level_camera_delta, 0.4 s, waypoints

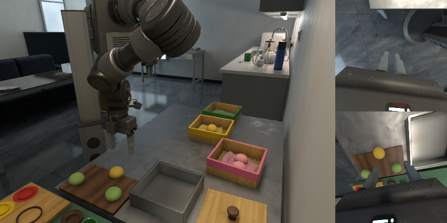R -162 390 632, 0 100 1, 89 0 -45, 68. L -128 327 1483, -1 100 0, -65 -1 -76, 16. Base. Camera 548, 0 38 93, 100 1 0

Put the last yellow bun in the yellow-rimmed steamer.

R463579537499501500500 L500500500 B500500500
